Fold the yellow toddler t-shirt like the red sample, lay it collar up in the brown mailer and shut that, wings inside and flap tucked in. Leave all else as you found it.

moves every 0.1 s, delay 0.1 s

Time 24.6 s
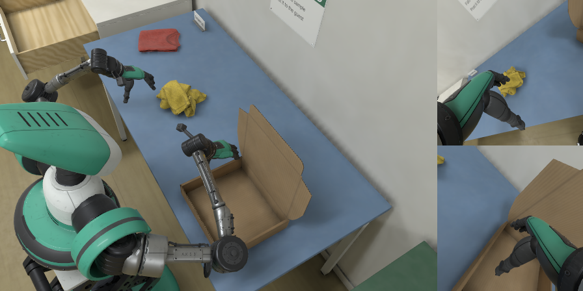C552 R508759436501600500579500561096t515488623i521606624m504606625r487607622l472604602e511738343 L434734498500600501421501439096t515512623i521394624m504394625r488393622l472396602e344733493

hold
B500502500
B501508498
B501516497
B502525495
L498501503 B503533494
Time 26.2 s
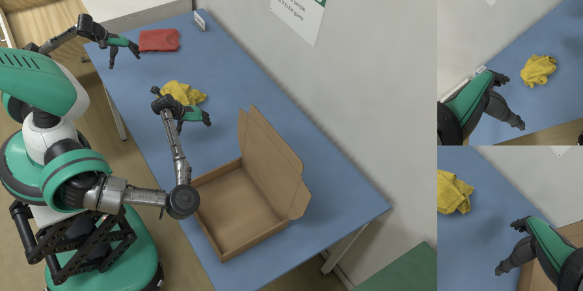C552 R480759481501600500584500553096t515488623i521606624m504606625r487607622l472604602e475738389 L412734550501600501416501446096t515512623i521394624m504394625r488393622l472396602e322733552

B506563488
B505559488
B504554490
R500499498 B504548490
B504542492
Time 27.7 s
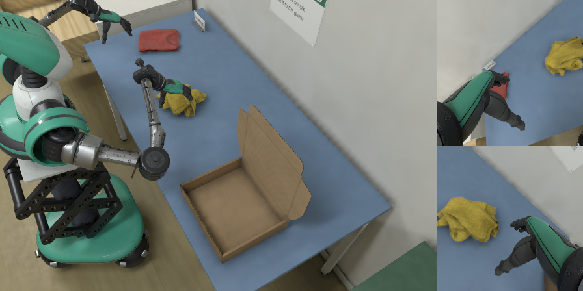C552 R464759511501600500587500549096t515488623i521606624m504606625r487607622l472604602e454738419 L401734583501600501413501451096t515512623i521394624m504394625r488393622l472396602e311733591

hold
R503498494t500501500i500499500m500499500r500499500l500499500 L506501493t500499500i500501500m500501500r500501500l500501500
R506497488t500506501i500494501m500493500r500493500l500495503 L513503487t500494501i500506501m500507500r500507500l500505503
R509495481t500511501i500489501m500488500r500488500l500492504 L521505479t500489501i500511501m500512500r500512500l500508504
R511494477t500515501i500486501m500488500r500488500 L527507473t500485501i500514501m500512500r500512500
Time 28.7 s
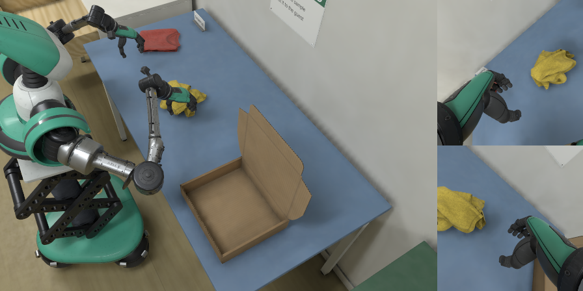C552 R472755495501600500587499549056t515511624i521582626m504583625r488583622l473587610e452735404 L420741564500600501413500451055t515488624i521418626m504417625r488417622l472412609e336737593

R512495476t500507500i500497500m500498500l500497499 L533519468i500503499m500502499r500506500l500508500
R511497477t499500500i500498500r500498500l499506498 L533520469t500502500i500502500m500501500r500501500l500499500
R511497479t500507499i500495499m500497499l499501498 L533521469t500499500i500502500m500503500r500502500l500502500
R511499481t500498500i500501500m500499500 L532522469t501489498i500508499m500505500l500503500
R510499482i500501500 L532523470t500499500i500502500m500501500r500502500l500500499
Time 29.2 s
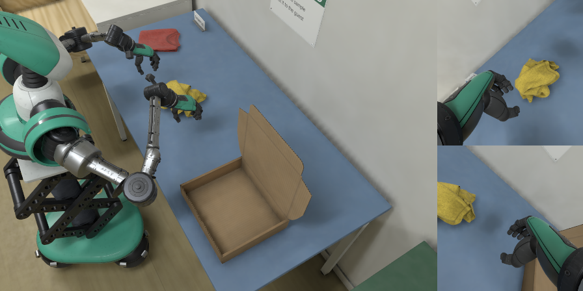C552 R478753483501600500587499549045t515518624i521577625m504579625r488580622l472584609e447731390 L439752546499600501413500451036t515479624i521428625m504427625r488426622l472423610e360742585

R509500483l500498500 L531525471t500495500i500503500m500502500r500501500l500502500
R509500484 L530528472499500499500t499504501i500497501m500501500
R508501486 L529530473m500501500
R507501487 L527531475i500498500e519508481
R506502489 L524530478
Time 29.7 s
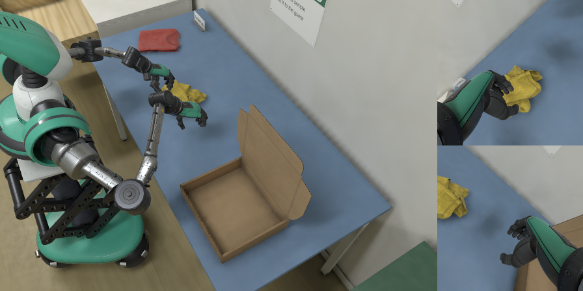C552 R482754475501600500587500549050t515515624i521579625m504580625r488580622l472582609e443729384 L453765533500600500413500451035t515478624i521428626m504428625r488427622l472425610e371747576

R505501492 L521527482
R503501494 L516522486
R502501496 L511515491
L505508495
hold
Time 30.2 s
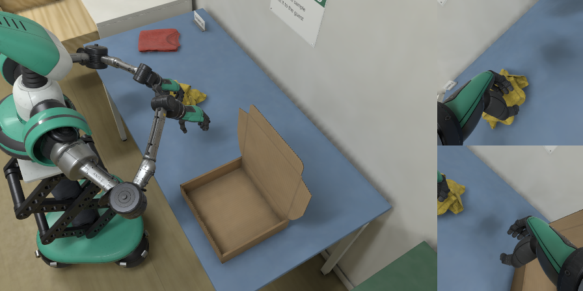C552 R484755472501600500587500549050t515515624i521579625m504580625r488580622l472582609e441728380 L462777525500600500413500451036t515478625i521428625m504428625r488427622l472425610e377750568

hold
hold
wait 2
L500503500
L500508500
L500513501
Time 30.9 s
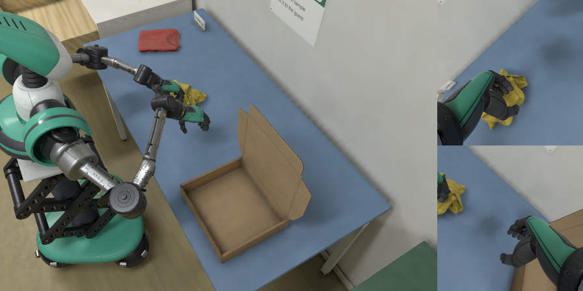C552 R484755472501600500587500549050t515515624i521579625m504580625r488580622l472582609e441728380 L462777525500600500413500451036t515478625i521428625m504428625r488427622l472425610e377750568

L501515501
L501517501
L500517500
L500514500
L500510500
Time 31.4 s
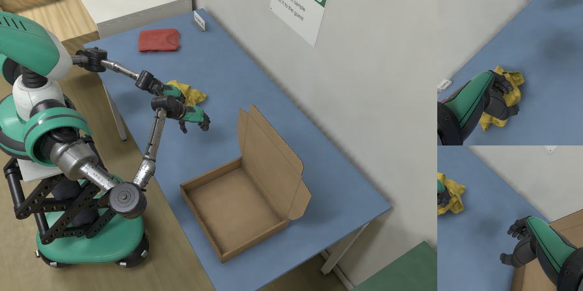C552 R484755472501600500587500549050t515515624i521579625m504580625r488580622l472582609e441728380 L462786525500600500413500451036t515478625i521428625m504428625r488427622l472425610e375754567

hold
hold
hold
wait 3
L500502500
L500504500
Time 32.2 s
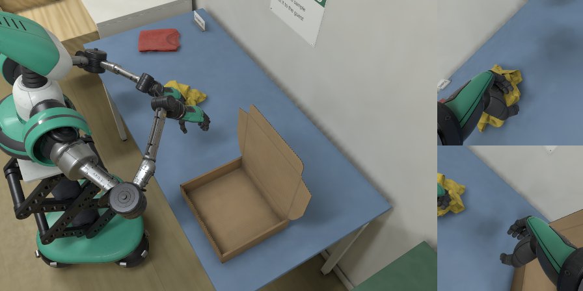C552 R484755472501600500587500549050t515515624i521579625m504580625r488580622l472582609e441728380 L462788525500600500413500452036t515478625i521428625m504428625r488427622l472425610e375755567

L500505500
L500505500
L500505500
L499505500
L499506500
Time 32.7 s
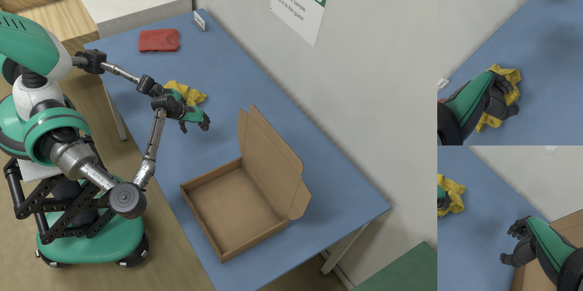C552 R484755472501600500587499549050t515515624i521579625m504580625r488580622l472582609e441728380 L462790525501600500413501452036t515478625i521428625m504428625r488427621l472425610e374755567

L500500500500500500500
Lm500499501r499499500
L500500500499500501500
hold
hold
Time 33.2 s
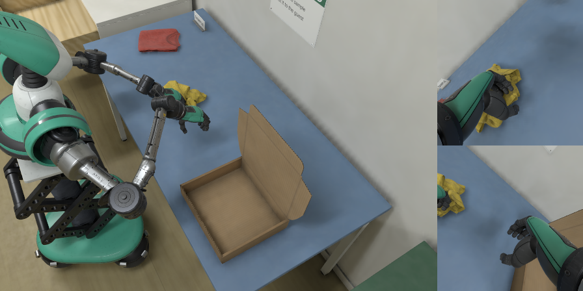C552 R484755472501600500587500549050t515515624i521579625m504580625r488580622l472582609e441728380 L462789525500600500413500452036t515478625i521428625m504428625r487427621l472425610e374755567

hold
Lt500499500m500500501
L499501501t500494500i500505500m500505500r500504500l500504500
hold
Lt500495500m500505500r500505500l500504500
Lt500495500i500505500m500505500r500504500l500505500
Lt500495500m500505500r500504500l500505500
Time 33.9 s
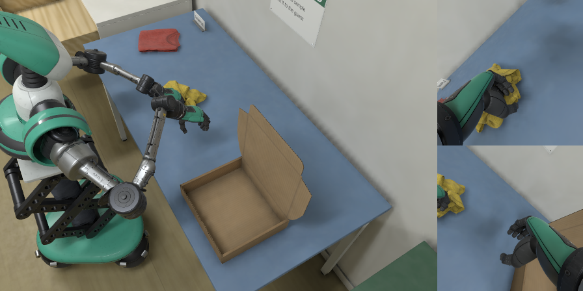C552 R484755472501600500587500549050t515515624i521579625m504580625r488580622l472582609e441728380 L462789526500600500413500452023t515472625i521433625m504434625r487432621l472430610e374755567

Li500504500m500505500r500504500l500506500
Lt500495500i500505500m500505500r500504500l500506500
Lt500495500m500505500r500504500l500506500
Lt500495500i500505500m500505500r500504500l500506500
L500502500t500495500i500505500m500505500r500504500l500506500
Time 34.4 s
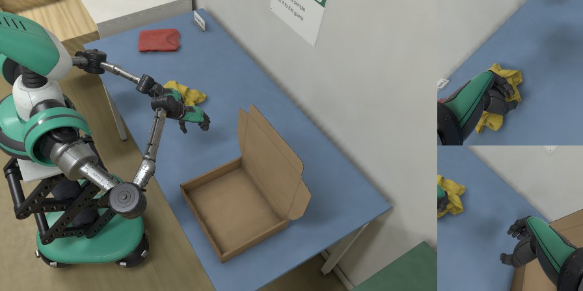C552 R484755472501600500587500549050t515515624i521579625m504580625r488580622l472582609e441728380 L462789526500600500413500452010t515465625i521440625m504440625r487437621l472438610e374755567

Lt499495500i500505500m500505500r500504500l500506500
Lt499495500i500505500m500505500r500504500l500506500
Lt499494500i500505500m500505500r500504501l500506499
Lt500492499i500506500m500505500r500504501l501506499
Lt500492499i500507499m500506500r500505500
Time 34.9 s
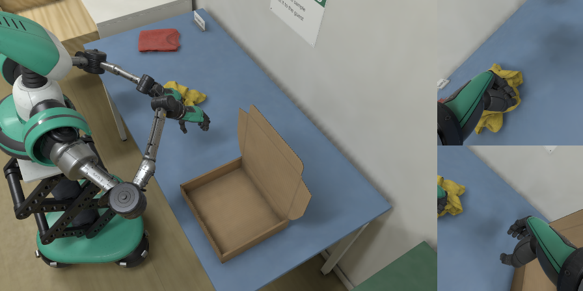C552 R484755472501600500587500549050t515515624i521579625m504580625r488580622l472582609e441728380 L462789526500600500413500452000t515461626i521446626m504447626r487443622l472448609e374755567

Lt500495499i500507498m500506500r500506500
Lt501488496i499507497m500503498r500508500
Lt502473490i498514494m501506496
Lt504461482i498520491m501509494
Lt505459480i498523490
